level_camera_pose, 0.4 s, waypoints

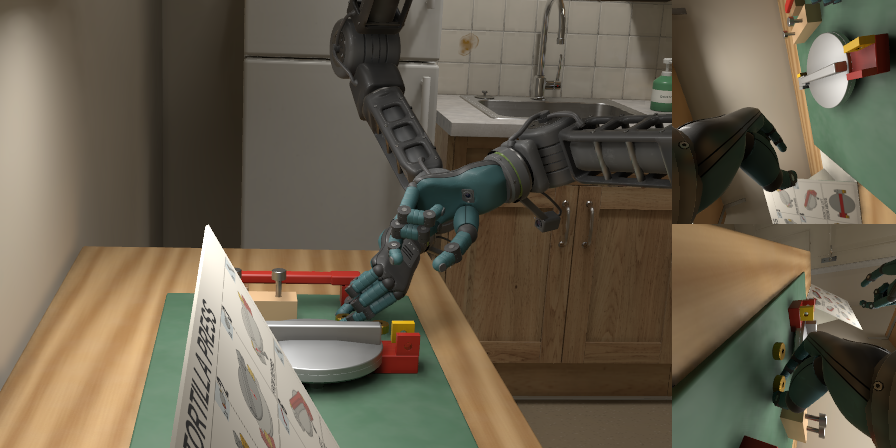R 33 474 1316, -74 67 -6, 7 -1 -100, 10, tips 14 28 124, 15 63 125, 6 44 70, -10 40 61. L 102 310 1056, -35 46 -82, 92 -1 -39, 20, tips 15 -23 124, 15 -71 125, 7 -44 74, -10 -40 66. Base. Camera 496, 1 25 97, 100 -4 0
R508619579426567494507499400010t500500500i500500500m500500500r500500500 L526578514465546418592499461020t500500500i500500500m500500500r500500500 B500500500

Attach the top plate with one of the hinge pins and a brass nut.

R508617579426567494507500400000t501507498i501493498m500500495r500501496 L524578516465547419592500461020 B500501500
